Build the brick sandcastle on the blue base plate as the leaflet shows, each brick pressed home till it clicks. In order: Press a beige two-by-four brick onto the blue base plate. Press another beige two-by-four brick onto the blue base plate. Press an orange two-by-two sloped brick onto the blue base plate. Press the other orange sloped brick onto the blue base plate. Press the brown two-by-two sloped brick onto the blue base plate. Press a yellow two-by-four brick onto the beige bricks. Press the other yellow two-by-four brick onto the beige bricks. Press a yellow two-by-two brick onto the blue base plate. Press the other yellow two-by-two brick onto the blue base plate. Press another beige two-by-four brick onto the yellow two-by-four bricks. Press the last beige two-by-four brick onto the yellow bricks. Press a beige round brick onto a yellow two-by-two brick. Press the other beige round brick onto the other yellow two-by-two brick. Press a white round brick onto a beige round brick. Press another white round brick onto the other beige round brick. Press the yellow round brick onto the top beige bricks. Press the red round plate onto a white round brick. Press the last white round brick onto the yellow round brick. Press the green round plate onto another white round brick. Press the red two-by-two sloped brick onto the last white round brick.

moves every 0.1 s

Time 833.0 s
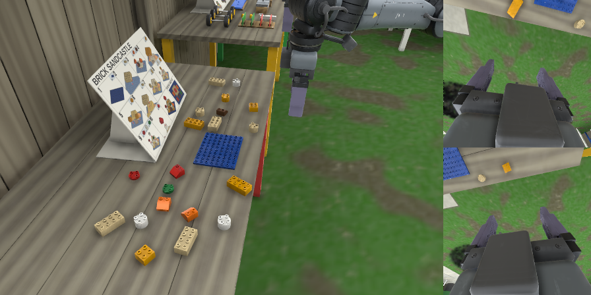C538 R556589520500600500520500598094e633555562 L546599416500600500520500598094e628558451

hold
B504501497
B515505491
B529510482
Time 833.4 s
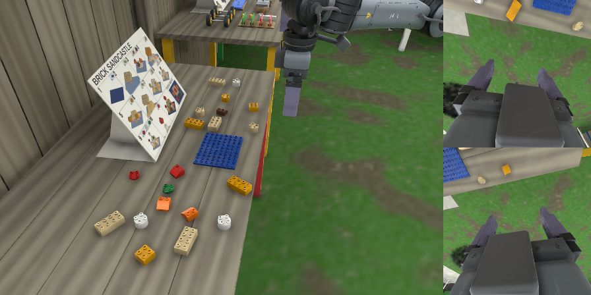C538 R552589521500600500522500598094e631555561 L541599417500600500522500598094e625558451

B542514474
B550516469
B553517468
B551516468
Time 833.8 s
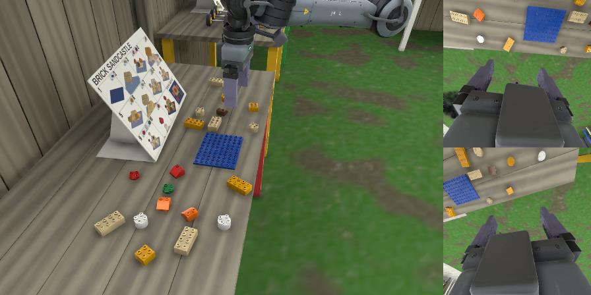C538 R533588528500600500530500595094e614555561 L513599425500600500530500595094e598558452

B546514471
B536511477
B523507486
B509503495
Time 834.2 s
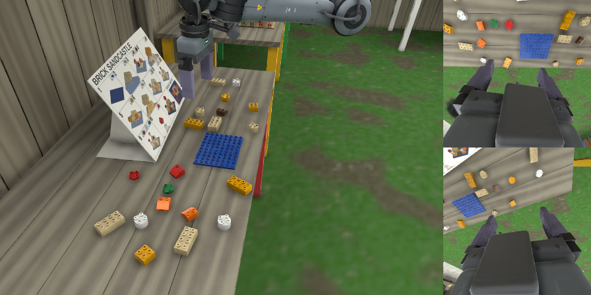C538 R516588535500600500537500593094e601555562 L488598434500600500537500593094e577558455

hold
hold
hold
hold
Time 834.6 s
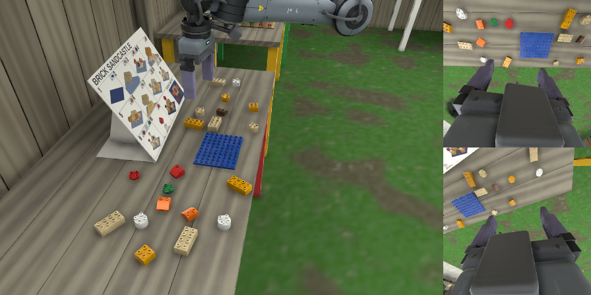C538 R517588535500600500536500593094e601555562 L490599434500600500537500593094e577558455

hold
hold
L493503497500497502460
L483508493500493504500
L469514486500487506500
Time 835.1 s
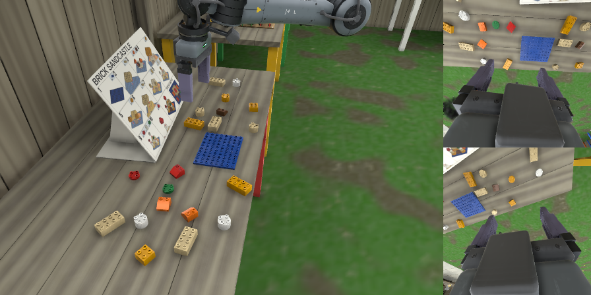C538 R517589535500600500536500593094e601555562 L486600432497600500532501595089e575558454

L457519479500482509500
L451520473499478511500
L450520468498475512500
L451518463498474513500
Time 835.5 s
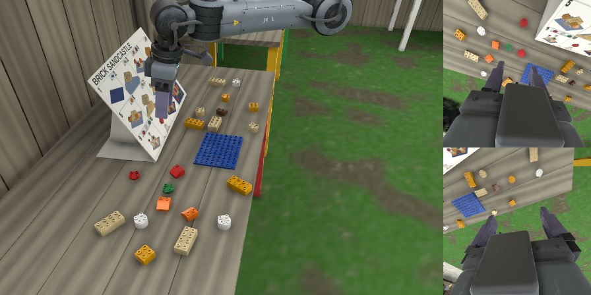C538 R517588535500600500537500593094e601555562 L465609421483598496499504600054e561556450

L453516458498473513500
L457514453497472513500
L461512449495471514500
L467509448495470514500
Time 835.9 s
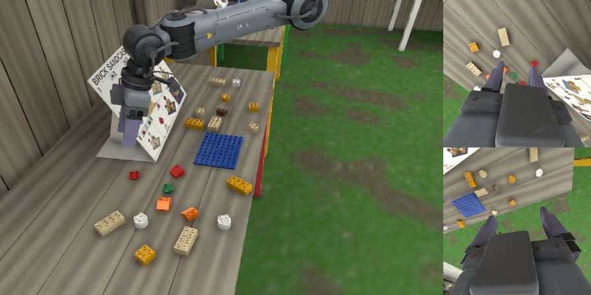C538 R517588535500600500537500593094e601555562 L448615404470594484462504593054e546551445

L474507450495472513500
L484503461495479510500
L492501475496486506500
L497501488498493503500
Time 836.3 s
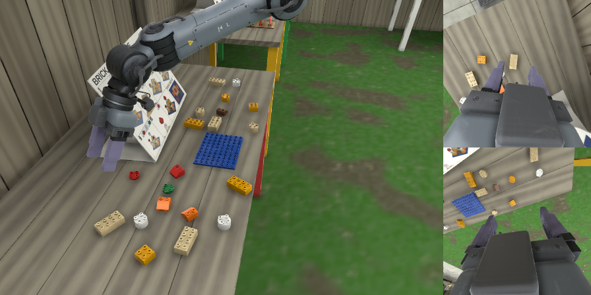C538 R517588534500600500536500593094e601555562 L438618385464587466431500573054e535544441

hold
hold
hold
hold
hold
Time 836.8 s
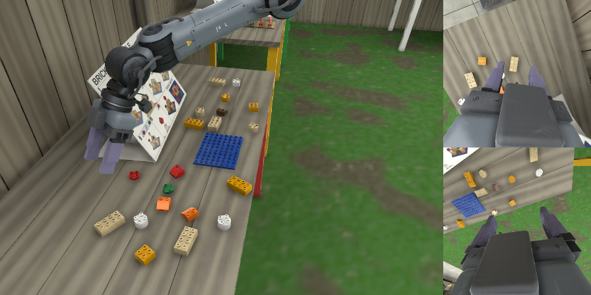C538 R517589535500600500537500593094e601555562 L438618383464586463429500570054e534544441

R500503500e500503500 L501504500e500504501
R500509500e500509500 L501510500e500509501
R501516500e500516500 L500516500e500516501
R500521500e500520500 L500520500e499520500
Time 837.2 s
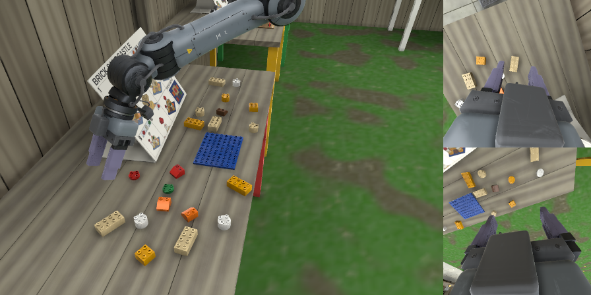C538 R517594535500600500537500593094e601558562 L438624383464586463429500570054e534548441

R500525500e501521500 L500524500e499520499
R500524500e501520500 L500524500e499519499
R500522500e501520500 L500521500e499519500
R500520500e500520500 L500520500e500519500
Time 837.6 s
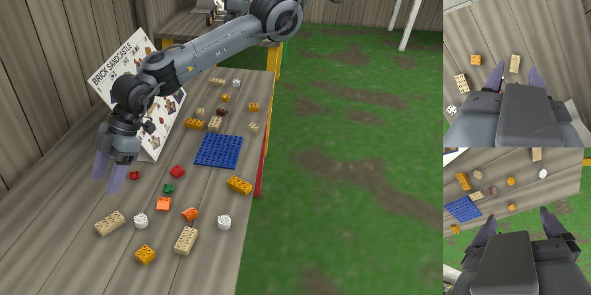C538 R517605535500600500537500593094e601568562 L438634383464586463429500570054e533557441

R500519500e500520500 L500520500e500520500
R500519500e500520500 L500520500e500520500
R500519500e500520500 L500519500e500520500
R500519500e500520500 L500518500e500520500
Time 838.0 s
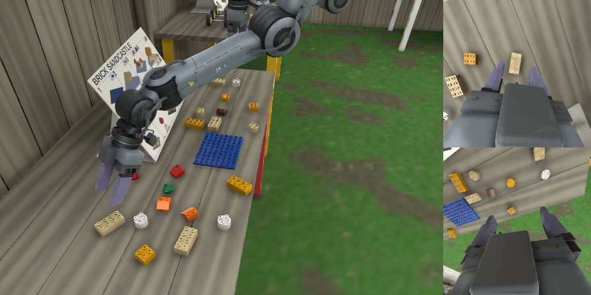C538 R517613535500600500537500593094e601577562 L438643383464586463429500570054e533565441

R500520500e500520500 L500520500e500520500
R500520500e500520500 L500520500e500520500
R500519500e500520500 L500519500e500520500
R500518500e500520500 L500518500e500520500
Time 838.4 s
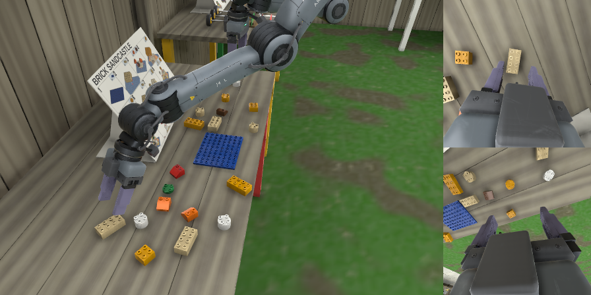C538 R517622535500600500536500593094e601586562 L438652383464586463429500570054e533574441

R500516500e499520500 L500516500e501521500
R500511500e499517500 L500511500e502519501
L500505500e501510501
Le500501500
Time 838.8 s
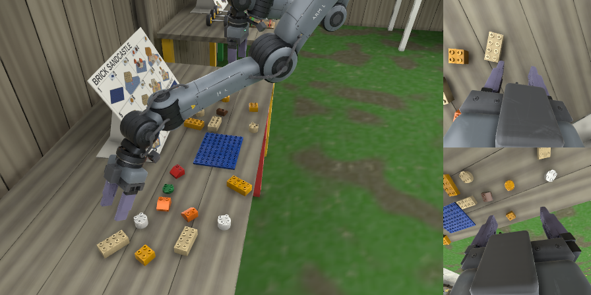C538 R517626535500600500536500593094e601592562 L438655383464586463429500570054e534582441

hold
hold
hold
L503495494
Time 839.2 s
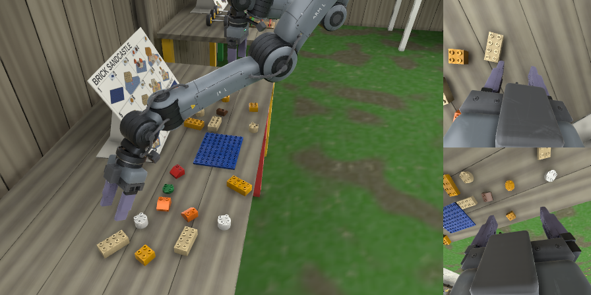C538 R517626535500600500537500593094e601592562 L438655383464586463429500570054e534581441

L506489485500501500500
L511492474500502500500
L515499467500503500500
L513506472500503500500
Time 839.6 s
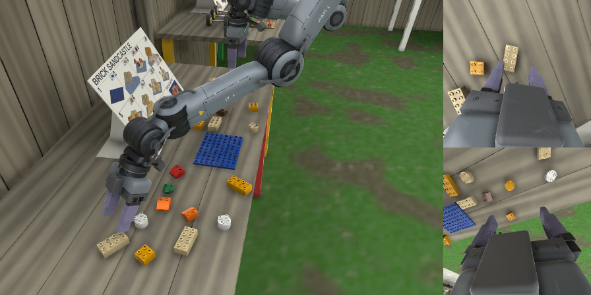C538 R517626535500600500536500593094e601592562 L442653373463586464431500572054e537583437

L508510482
L503508493500501501500
L501503498
hold
